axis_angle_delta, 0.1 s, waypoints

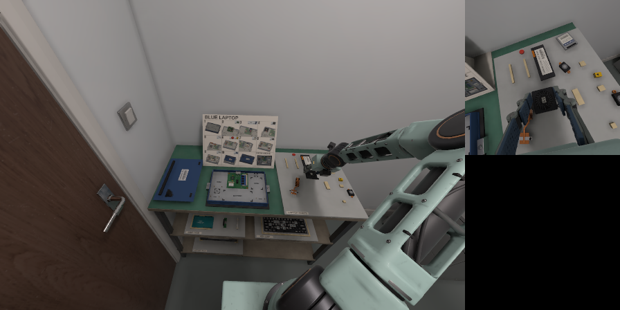R 599 -248 100, 50 -6 -86, -11 -99 1, 52. Base. Head 2 43. Camera 3 138 754, 73 3 -68, 3 -100 0

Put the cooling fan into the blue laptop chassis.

position: -0.2 3.7 0.5; rotation: 0.00 0.07 -1.00 7.0; gripper: 4.5
base: 0.0 0.0 0.0
head: 0.1 0.0
